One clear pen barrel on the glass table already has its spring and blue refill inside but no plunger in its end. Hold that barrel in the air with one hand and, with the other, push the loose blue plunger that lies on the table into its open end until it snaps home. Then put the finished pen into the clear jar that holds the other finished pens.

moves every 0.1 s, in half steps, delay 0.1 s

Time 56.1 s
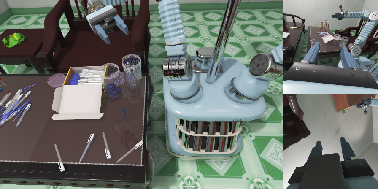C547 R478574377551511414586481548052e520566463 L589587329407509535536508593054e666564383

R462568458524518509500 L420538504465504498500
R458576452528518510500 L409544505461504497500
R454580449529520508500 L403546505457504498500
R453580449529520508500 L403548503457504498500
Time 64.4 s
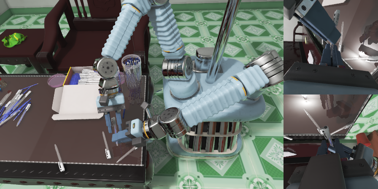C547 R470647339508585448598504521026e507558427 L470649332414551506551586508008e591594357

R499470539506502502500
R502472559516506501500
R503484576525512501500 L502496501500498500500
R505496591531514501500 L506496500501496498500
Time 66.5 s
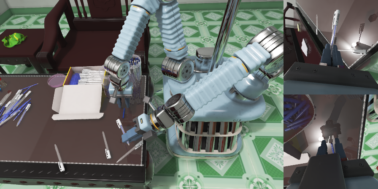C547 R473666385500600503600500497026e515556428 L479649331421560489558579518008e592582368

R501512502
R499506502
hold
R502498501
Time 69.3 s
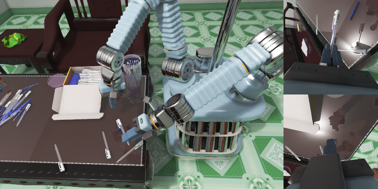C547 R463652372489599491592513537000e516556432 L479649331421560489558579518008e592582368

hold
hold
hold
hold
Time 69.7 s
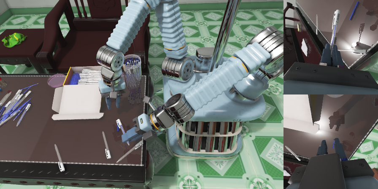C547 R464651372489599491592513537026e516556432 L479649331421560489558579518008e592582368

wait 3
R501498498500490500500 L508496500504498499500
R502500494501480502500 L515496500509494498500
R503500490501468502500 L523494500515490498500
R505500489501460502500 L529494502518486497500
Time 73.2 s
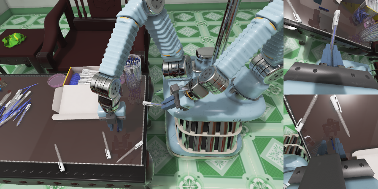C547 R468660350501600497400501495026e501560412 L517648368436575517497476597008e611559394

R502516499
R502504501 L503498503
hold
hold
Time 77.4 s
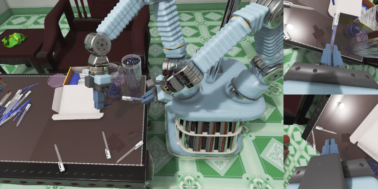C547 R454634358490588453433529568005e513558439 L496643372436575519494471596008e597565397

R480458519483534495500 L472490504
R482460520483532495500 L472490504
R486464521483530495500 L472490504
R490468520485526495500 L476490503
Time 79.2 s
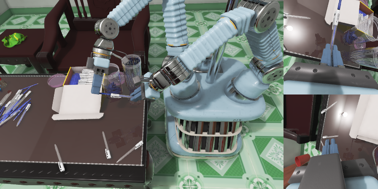C547 R452624366475578442463547580005e526559450 L485640373436575519494471596008e589569398

hold
R504498501
R504500499
R504500501
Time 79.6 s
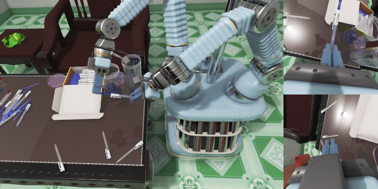C547 R452624366475578442463547580005e526559450 L485640373436575519494471596008e589569398

R503500503
R507500504
R510500503501500502500
R510498503
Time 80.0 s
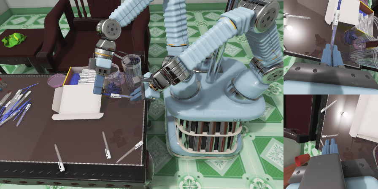C547 R453625366475578442463547580005e527559450 L485640373436575519494471596008e589569398

hold
R502496501
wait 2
R510500503
R520504504
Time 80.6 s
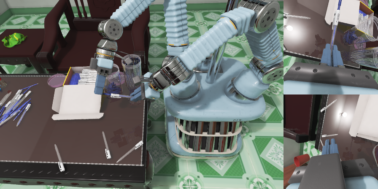C547 R454625366474578443463547580005e528559450 L485640373436575519494471596008e589569398

R526506505
R527508506
R525508507
R521506506
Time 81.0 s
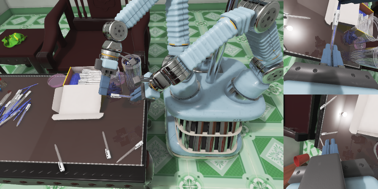C547 R458627367474578443463547580005e531560452 L485640373436575519494471596008e589569398

R520504504
R518502503
R520504504
R520506504
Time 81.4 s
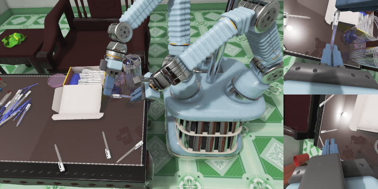C547 R462628368473578443463547580005e534560454 L486640373436575519494471596008e589569398

R520504504501498496500 L496494501500498500500
R513502504
R506498502
R496494499
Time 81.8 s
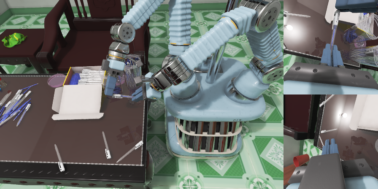C547 R463629368472577442463547580005e535560454 L487641373437575519494471596008e590569398

R490492497
R490492499
R494494500
hold
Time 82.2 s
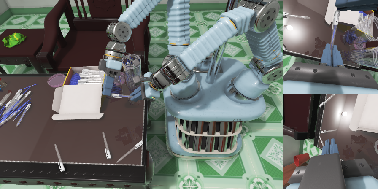C547 R461628367474578443463547580005e533560453 L485640373437575519494471596008e589569398

hold
R502496501
hold
R500496500
R496494501
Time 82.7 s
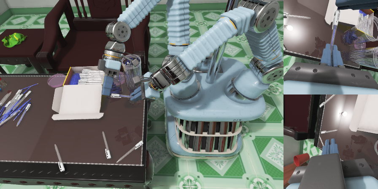C547 R460628367474578443463547580005e532560453 L485640373436575519494471596008e589569398

R496494501
R496494501
R496494501
hold
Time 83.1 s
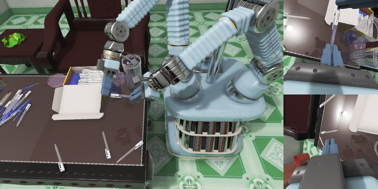C547 R460627367475578443463547580005e531560453 L485640373436575518494471596008e589569398

hold
R500496500499500502511
R504498501500500500500 L504500499500500500500
R506500502502498494500 L501502496498504506500e499502496
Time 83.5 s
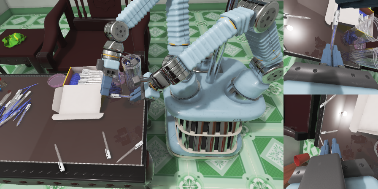C547 R459627367475578443463547580016e531560453 L485640373436575518494471596008e589569398

R504500501505494489500 L496508493494508513500
R502500499510488480500 L491514487491512522500
R505500497512484474500 L488518484488516528500
R504502499513482470500 L487520482487516530500
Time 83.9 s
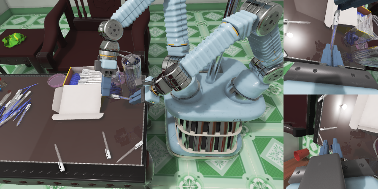C547 R460628367487583446463547580016e527559451 L484643371430568520503475597008e590570394

R504504499513482470500 L485520481487516530500
R504504499513484470500 L485518481487518530500
R506502500513484470500 L485514481487518530500
R506500502511488478500 L486510485489514524500
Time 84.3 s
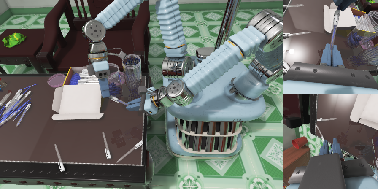C547 R461629367512588454464547580016e517558443 L480648367419554523519487597008e592574379

R504498501506492485500 L490504491493508517500
R504496501502496492500 L497498497495504509500
hold
hold
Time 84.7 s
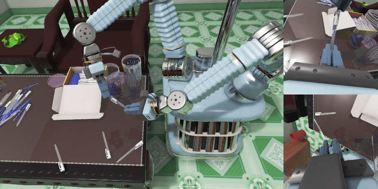C547 R461630367523588458464548580016e511558437 L478649365415547525525494597008e593579371

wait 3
R501498502
hold
R499498502
hold
hold
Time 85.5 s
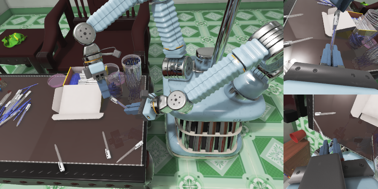C547 R461630367523588458464548580016e511558437 L478649365415547525525494597008e593579371

hold
R502496501500500500485
hold
hold
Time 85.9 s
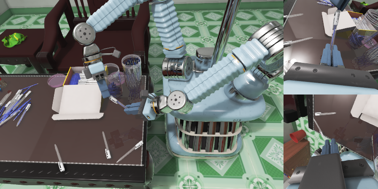C547 R461630367523588458464548580005e511558437 L478649365416547525525494597008e593579371

hold
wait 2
L500498500500500500528
hold
hold
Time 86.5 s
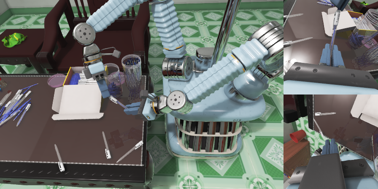C547 R461630367523588458464548580005e511558437 L478649365416547525525494597018e593579371

hold
hold
hold
L506492500
L515488498
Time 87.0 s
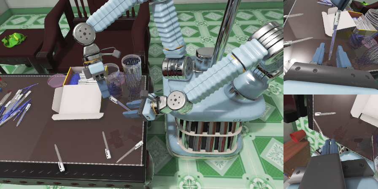C547 R461630367523588458464548580005e511558437 L478649365416547525525494597036e593579371

R501488504 L528482496
R495472509499500502500 L539476495
R494454519500498508500 L549470496
R498440535502496515500 L554466499
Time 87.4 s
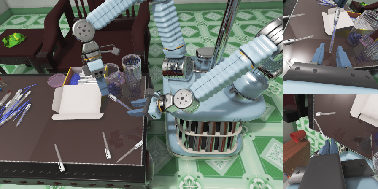C547 R460626368522588458463547580005e512558437 L485645364415547525525494597036e598576371

R508430552503494524500 L557464504
R518428566504494528500 L558462507
R526430574504494530500 L558464507
R531434580504494530500 L557464511
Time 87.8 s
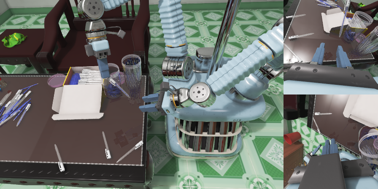C547 R462613379507592461453538580005e521559448 L496638364415547525525494597036e608569373

R535438581504492530500 L554466509
R538442582504492530500 L548470508
R540448585504494530500 L538478507
R542450585504494530500 L526484505
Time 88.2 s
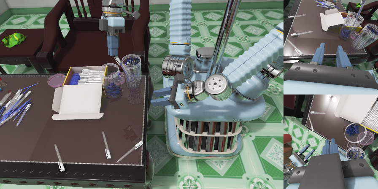C547 R470600396488592462442524578005e537564462 L507632366415547525525494597036e619563377

R544456586504492528500 L516488503
R545460588504492528500
R542470583502494528500
R539482572503494524500
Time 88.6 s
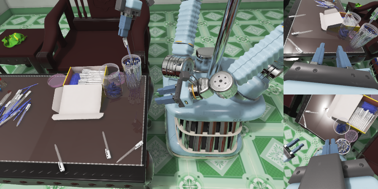C547 R478592414470588464435509575005e554575473 L510631366416547525525494597036e622562379

R532498555503496518500
R519512535501498511500
R510514515501498504500
hold
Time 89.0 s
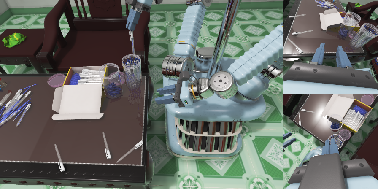C547 R484593424461585464432500574005e564585480 L510631366416547525525494597036e622562379

hold
hold
R497510503
R494522505
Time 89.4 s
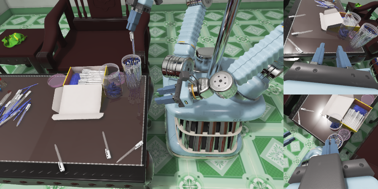C547 R484593425461585464432500573005e564586481 L510631366416547525525494597036e622562379

R497534503
R500540500
R502548501
R502554501
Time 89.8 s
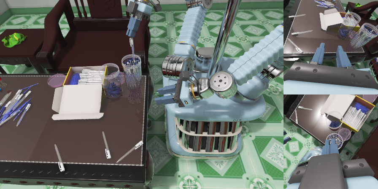C547 R483602425461585464432500573005e566589483 L510631366416547525525494597036e622562379

R502558501
R502560501
R502560501
R502560501
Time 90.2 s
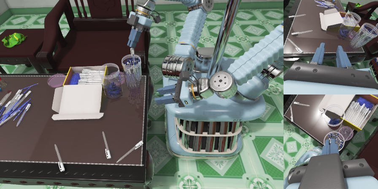C547 R483615425461585464432500573005e568594485 L510631366416547525525494597036e622562379

R502556501
R502550501
R499538502
R499528502
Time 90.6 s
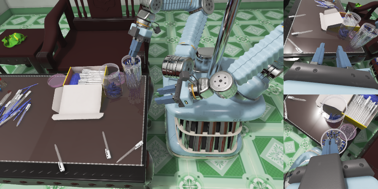C547 R483627425461585464432500573005e570599487 L510631366416547525525494597036e622562379

R502518501
R502512501
R500504500499502502500
hold
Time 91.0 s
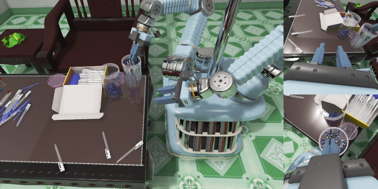C547 R483631425461585464432500573005e571601488 L510631366416547525525494597036e622562379

hold
hold
R502496501500500500513
hold
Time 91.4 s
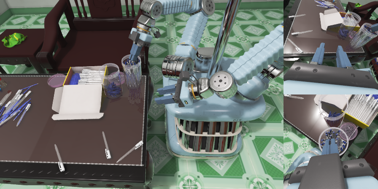C547 R483631425461585464432500574005e572601488 L510631366416547525525494597036e622562379

hold
hold
R499496502
R501484502
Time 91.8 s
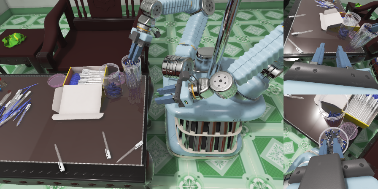C547 R483631425461585464432500574018e572601488 L510631366416547525525494597036e622562379

R503468503
R507448506
R512434510
R518422516
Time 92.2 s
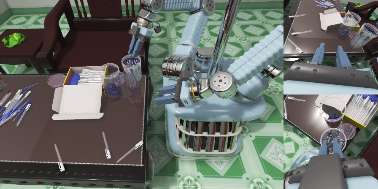C547 R484623426461585464432500574018e572600487 L510631366416547525525494597036e622562379

R523420519
R523426521
R522436519
R515452513
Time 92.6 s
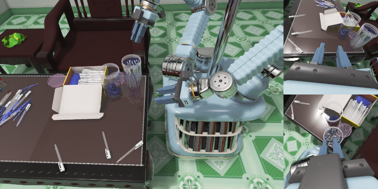C547 R488608430460585464432500574018e573597485 L510631366416547525525494597036e622562379

R510468507
R505484504
R501492502
hold
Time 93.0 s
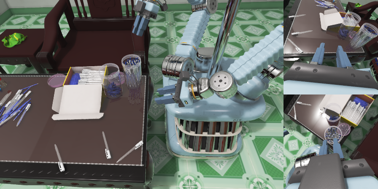C547 R490602431461585464432500574018e573596484 L510631366416547525525494597036e622562379

hold
hold
hold
hold
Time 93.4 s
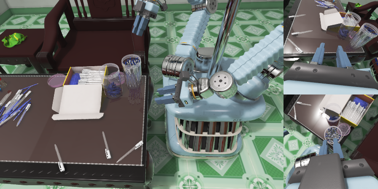C547 R490602431461585464432500574018e573595484 L510631366416547525525494597036e622562379

R502498501
hold
hold
hold
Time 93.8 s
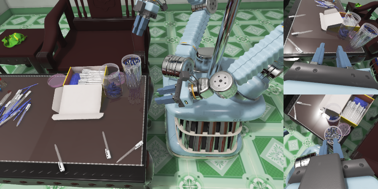C547 R490602431461585464432500574018e573596484 L510631366416547525525494597036e622562379

done
